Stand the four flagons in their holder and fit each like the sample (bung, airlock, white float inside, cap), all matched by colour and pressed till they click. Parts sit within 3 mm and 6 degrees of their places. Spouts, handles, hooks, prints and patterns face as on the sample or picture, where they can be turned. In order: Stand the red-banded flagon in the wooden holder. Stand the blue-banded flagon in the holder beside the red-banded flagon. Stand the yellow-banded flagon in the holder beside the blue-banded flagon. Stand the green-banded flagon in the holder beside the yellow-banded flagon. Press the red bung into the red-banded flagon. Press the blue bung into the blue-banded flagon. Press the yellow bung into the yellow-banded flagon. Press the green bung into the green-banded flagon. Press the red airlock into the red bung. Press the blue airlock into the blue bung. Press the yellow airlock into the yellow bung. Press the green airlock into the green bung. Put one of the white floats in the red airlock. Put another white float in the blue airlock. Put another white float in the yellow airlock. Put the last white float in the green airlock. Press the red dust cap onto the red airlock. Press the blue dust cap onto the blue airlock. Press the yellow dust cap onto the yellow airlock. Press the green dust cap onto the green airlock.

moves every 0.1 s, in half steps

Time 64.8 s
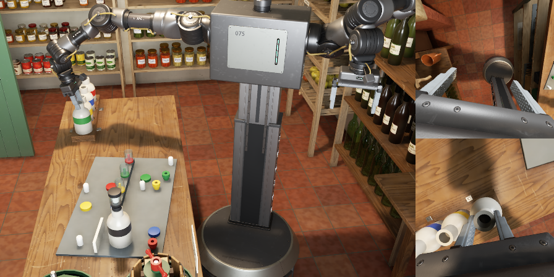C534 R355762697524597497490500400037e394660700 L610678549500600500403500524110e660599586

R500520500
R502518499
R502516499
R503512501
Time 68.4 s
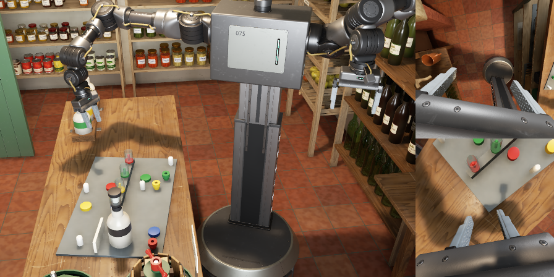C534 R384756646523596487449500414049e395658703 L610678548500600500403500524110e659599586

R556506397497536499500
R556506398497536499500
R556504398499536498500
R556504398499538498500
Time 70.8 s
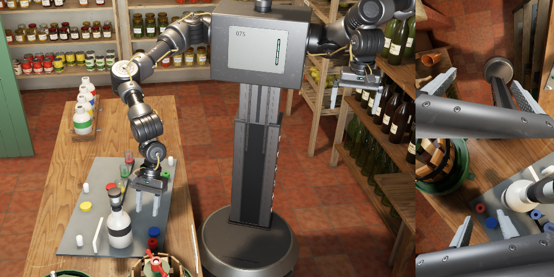C534 R450766524489594469406500535049e430677597 L610679548500600500403500524110e659599586

R517578467
R509580481498502501500
R506570486498502501500
R503554491
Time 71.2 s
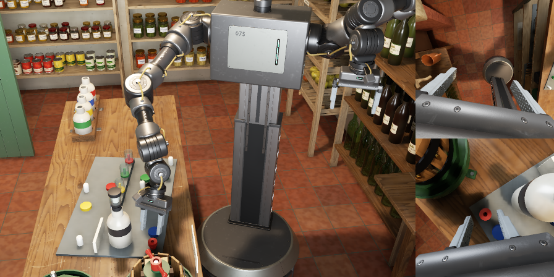C534 R452781519488594469407500537049e441688593 L610678548500600500403500524110e659599586

R503532495
hold
R500502500
hold
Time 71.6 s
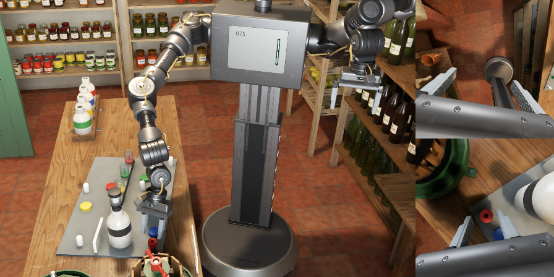C534 R453784519487594468407500537049e443690593 L610679548500600500403500524110e659599586

hold
R500524500
R500546500
R500550500e530526497
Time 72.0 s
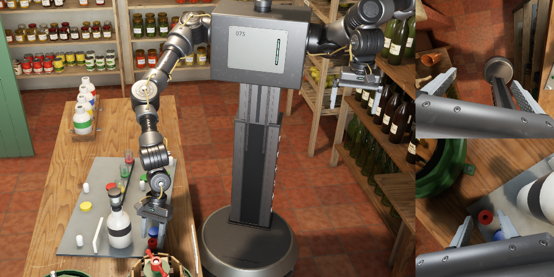C534 R452790519487594469407500537049e446693593 L610678548500600500403500524110e659599586

R500534500
R500518500
hold
hold
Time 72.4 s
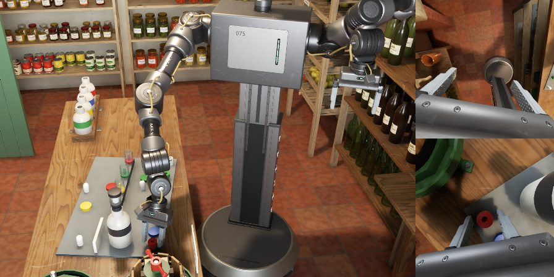C534 R452794519487594468407500537049e449696592 L610679548500600500403500524110e660599586

R500500500500502500468
hold
R500500500500500500500
hold
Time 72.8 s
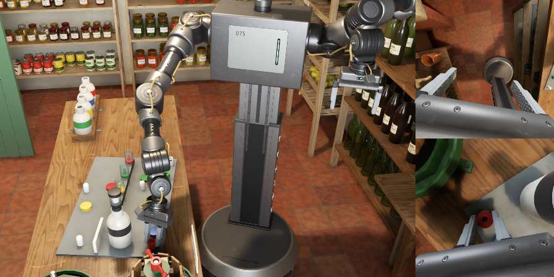C534 R452794519487594468407500537029e449696592 L610679548500600500403500524110e660599586

hold
hold
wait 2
R500478508
R496456522500502500500
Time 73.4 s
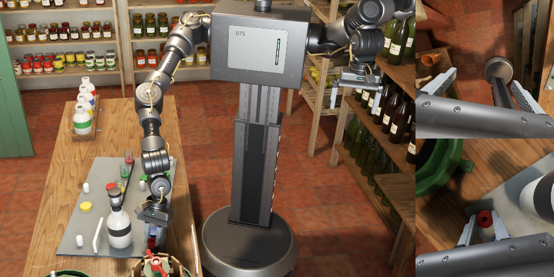C534 R453792519487594468407500537029e447695593 L610679548500600500403500524110e660599586

R487450552500504500500
R480458584500508500500
R472466603500510500500e402476560
R467470609502512499500e409476564
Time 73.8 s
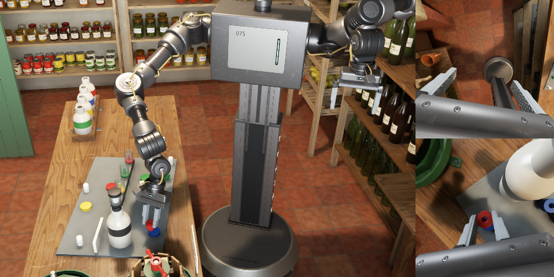C534 R450784531486594468409500541029e429689602 L610679548500600500403500524110e660599586

R464472612502512499500e418478566
R461472609502514499500
R456472608502516499500
R455472609502516499500
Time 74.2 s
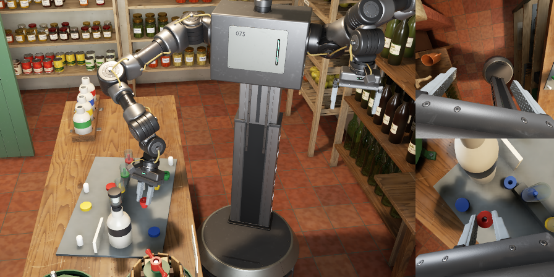C534 R441777556483594470414500550029e413685616 L610679548500600500403500524110e660599586

R451472605500516500500
R447474605500518500500e445474578
R444474603502518499500
R444474602502518499500
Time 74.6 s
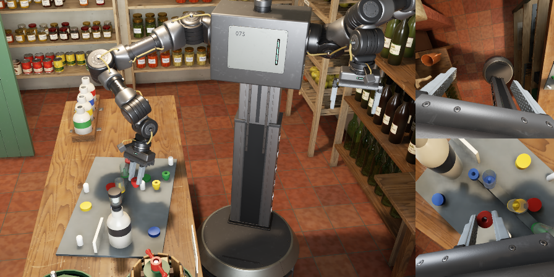C534 R431771578480594472420500560029e402681632 L610678548500600500403500524110e659599586

R441476600500518500500
R440478603500520500500
R439480599500520500500
R437482600502520499500
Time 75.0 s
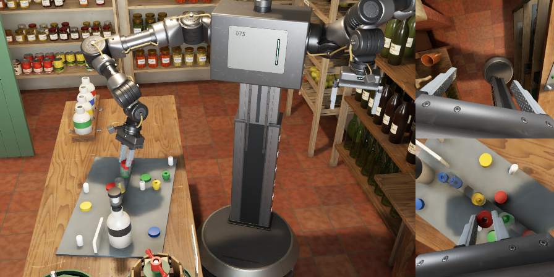C534 R419766598476594475429501571029e394675653 L610678548500600500403500524110e660599586

R435484600503520501500
R436484598501522502500
R436484596500522500500
R434484598500522500500
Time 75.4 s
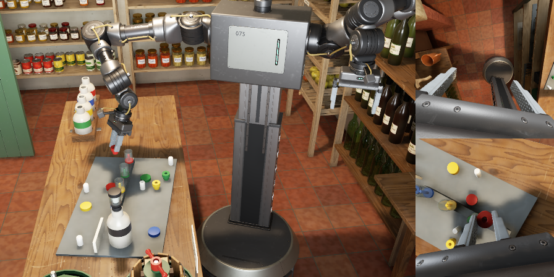C534 R405763618472594480441500580029e391669676 L610679548500600500403500524110e659599586

R433482599500522500500
R439484593500520500500
R460488559500514500500
R484496522
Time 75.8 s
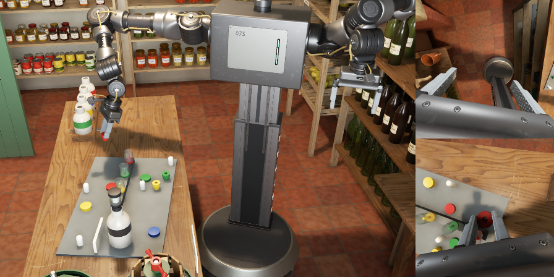C534 R394760636470594483452500588029e393661695 L610678549500600500403500524110e659599586

R498500501
hold
hold
hold
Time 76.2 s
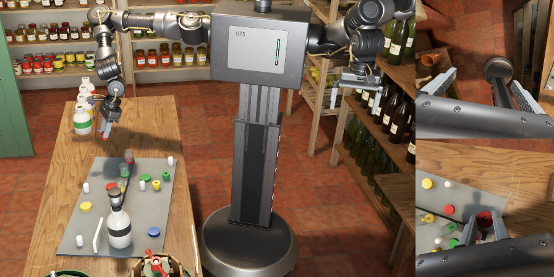C534 R393760636470594484452500588029e393661695 L610679548500600500403500524110e659599586

hold
R501500502
hold
hold
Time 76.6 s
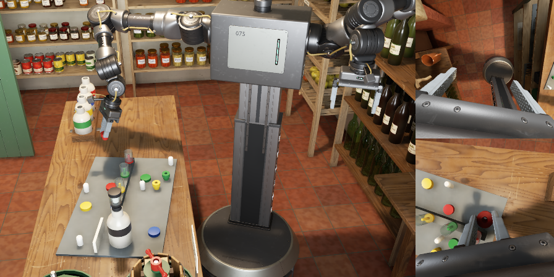C534 R393760636470594484452500588029e393661696 L610678549500600500403500524110e659599586

hold
hold
hold
R473492540500508500500
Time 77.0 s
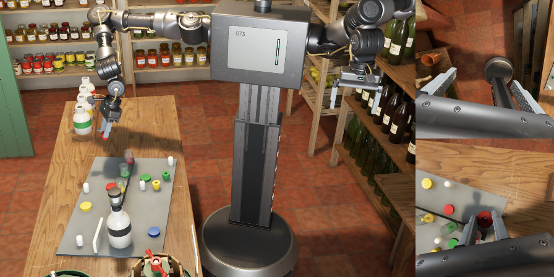C534 R393760637470594484452500588029e393661696 L610678548500600500403500524110e659599586

R447486578500516500500e523472581
R434482603500522500500
R438482601500522500500
R438482601500522500500
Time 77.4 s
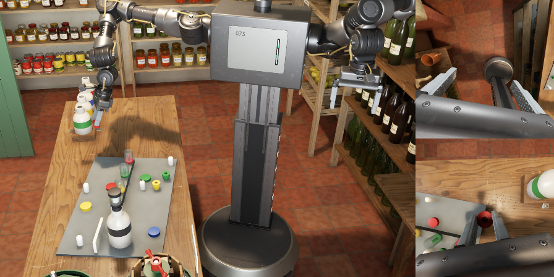C534 R382757654468594488464500593029e399654712 L610678549500600500403500524110e659599586

R439482599500522500500
R439482601500522500500e542472566
R442482602501522502500e539480557
R443484604501522502500e536482549
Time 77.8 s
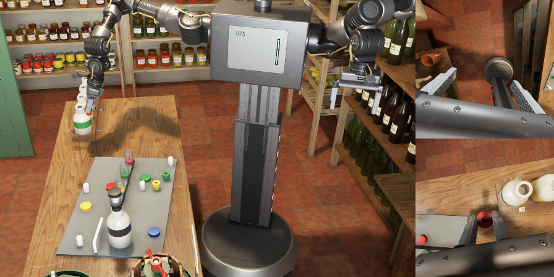C534 R368753677466594494481500598029e407648725 L610679548500600500403500524110e659599586

R445484605500520500500e534480542
R448486607500520500500e533488540
R450490608500520500500e529490533
R456492606500520500500e525492528
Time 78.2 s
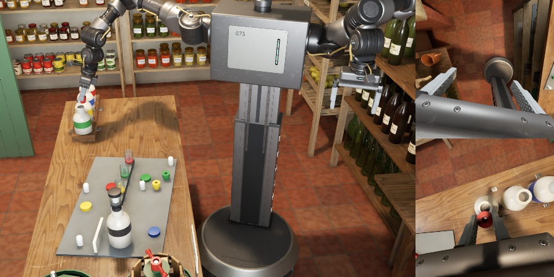C534 R357751700466594498495500600029e414646733 L610678549500600500403500524110e660599586

R459494609500520500500
R462496613501518502500
R464496612501518502500
R468494613501516502500
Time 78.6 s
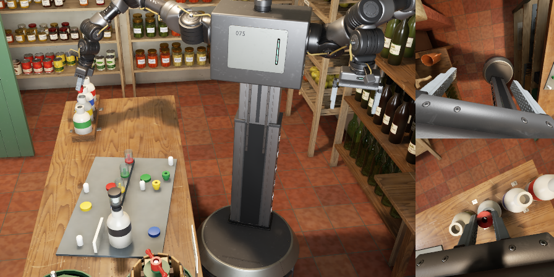C534 R349750723466594503509500600029e418645738 L610678549500600500403500524110e660599586

R473494613502516499500
R478494616502516499500
R483496619500514500500
R487498617500512500500
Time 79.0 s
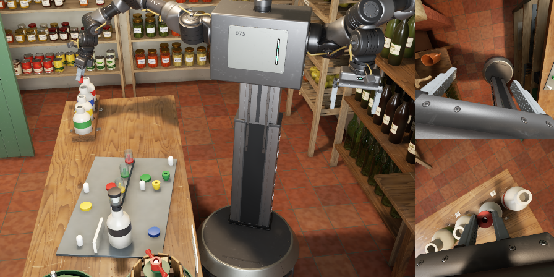C534 R345749746467594506519500598029e420647740 L610679548500600500403500524110e660599586

R492498614501512502500
R494504602501510502500
R500510588500508500500
R500516561502506499500
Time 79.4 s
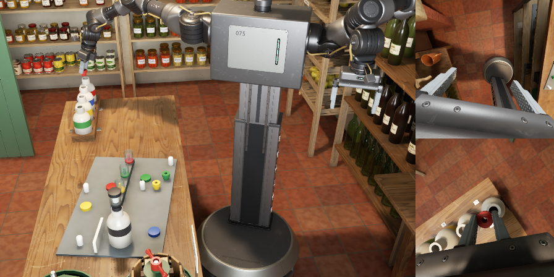C534 R344750765467594508524501597029e421654742 L610678549500600500403500524110e660599586

R502518539
R502512518
R500504506
hold
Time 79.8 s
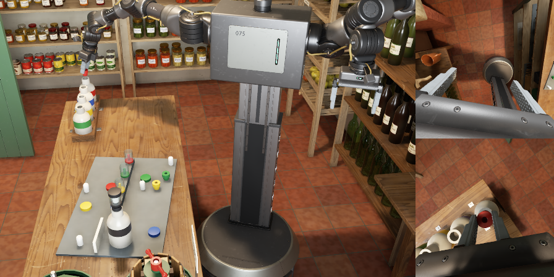C534 R344752770467594509526500597029e420658741 L610678548500600500403500524110e660599586

hold
hold
hold
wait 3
R499512498
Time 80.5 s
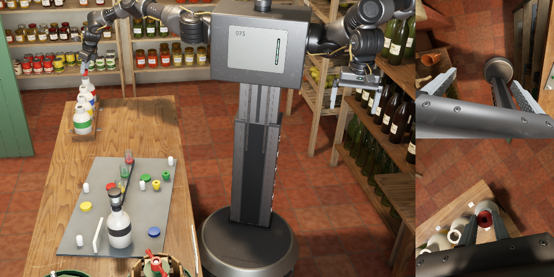C534 R344753770467594509526499597029e420658741 L610678548500600500403500524110e660599586

R497522499
R496524499
R498520501
R500520500e502526499
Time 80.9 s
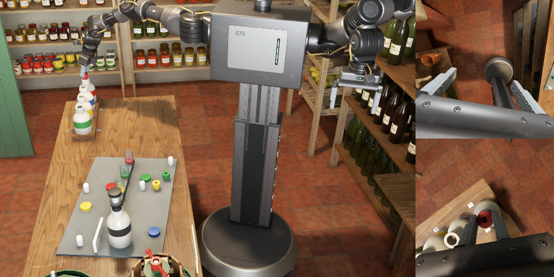C534 R344757770467594509526500597029e419662740 L610678548500600500403500524110e660599586

R503520501e503530501
R502522499e497528499
R500526500e498528494
R500528500e496530495
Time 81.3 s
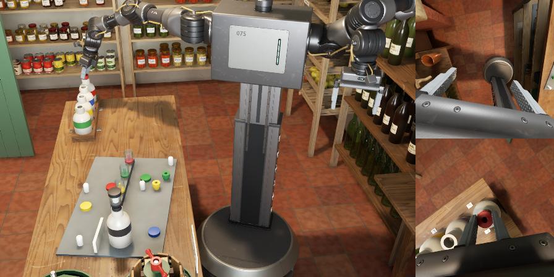C534 R344759770466593510526499597029e419666740 L611679548500600500403500524110e660599586

R500532500
R500538500
R500542500
R500538500
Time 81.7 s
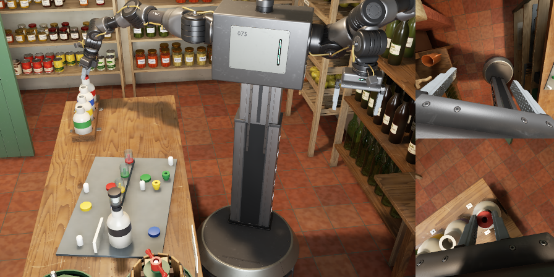C534 R344761770465593510526499597029e419669740 L611679548499600500403499524110e660599586

R499538498
hold
hold
R499520498e504514499
R499504498496500495517e506504505
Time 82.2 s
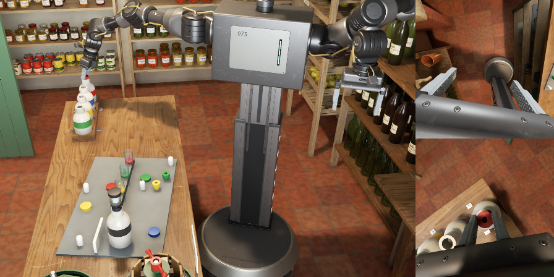C534 R344761770465593510526499597029e420670740 L611679548499600500403499524110e660599586

R499500498e501498502
R500498500e495498497
Re497500499
R505490496
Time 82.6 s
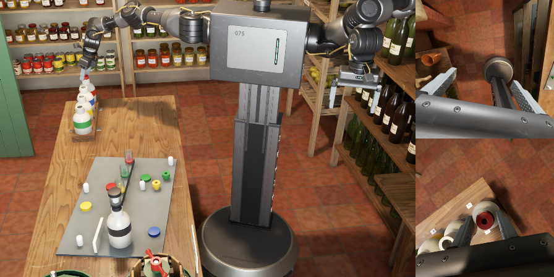C534 R344761770467594509526500597046e420670740 L609678549500600500403500524110e659599586

R505476494
R506460486500498500500
R514456458499494498500
R525460425499490498500
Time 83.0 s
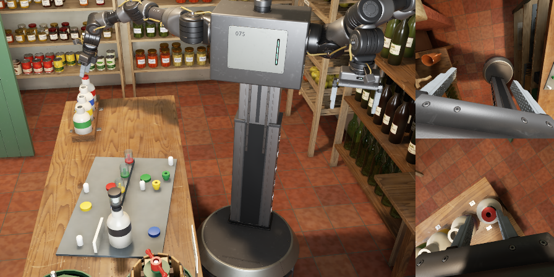C534 R345755768467594509525500597046e423663744 L610678548500600500403500524110e659599586

R533474399499486498500
R537490390499482498504
R535504386499480498500
R534512389499478498500
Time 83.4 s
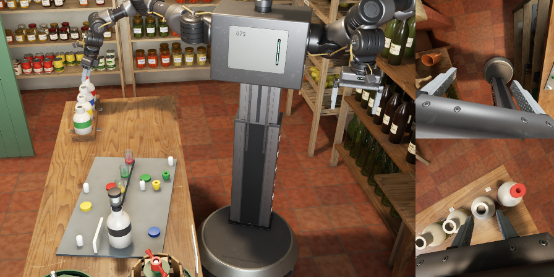C534 R352751744467594505513499599050e429657749 L610679548500600500403500524110e659599586

R535516391499478496500
R536516388499476496500
R536514388499474496500
R536512388499474496500
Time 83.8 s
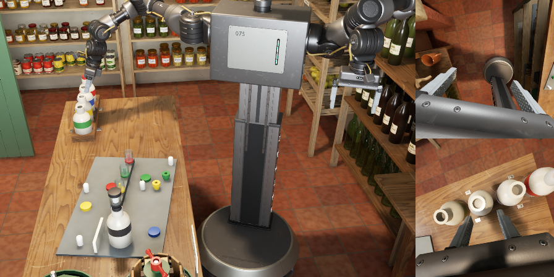C534 R359754722469595499496499600050e428657748 L610678549500600500403500524110e659599586

R536512388499472496500
R536514388499472496500
R537514390501472496500
R537514390501470496500
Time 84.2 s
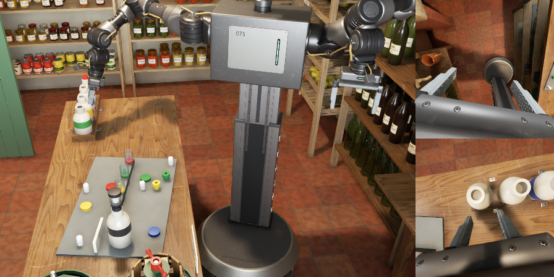C534 R366756702471596494479500598050e422658743 L610678548500600500403500524110e659599586

R537514390501470497500
R537512390501470497500
R538512387501468496500
R539512389501468496500
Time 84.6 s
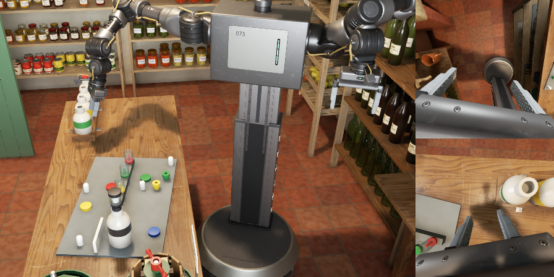C534 R374759676476596489456499590050e411659732 L610678548500600500403500524110e659599586

R537512390501468496500e449512430
R537512390501468497500e450514421
R536512388501468497500e450514415
R538514387501468497500
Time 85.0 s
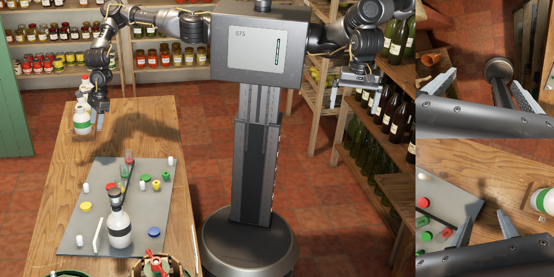C534 R382762653481597485437500577050e401662716 L610678549500600500403500524110e659599586

R537512390503468497500
R537512392503468497500
R539512389503468497500
R539512389501470497500
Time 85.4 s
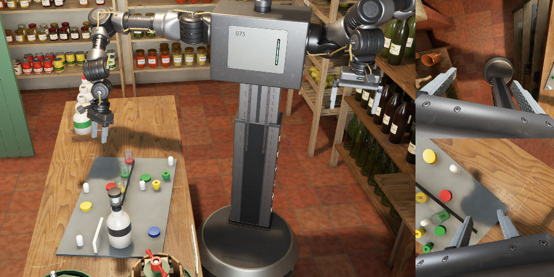C534 R390765630487598483421499561050e393663693 L610678548500600500403500524110e659599586

R537512392501470497500
R537512392501470497500e489502384
R537512392504472499500e496504382
R536510388502472499500e506506379
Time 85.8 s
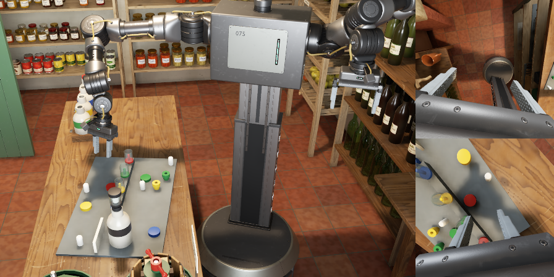C534 R397767608491598483410500543050e390664669 L610678549500600500403500524110e659599586

R539514391504474499500e513512383
R537512392502474499500e520506385
R537512392502476499500
R535510391502476499500
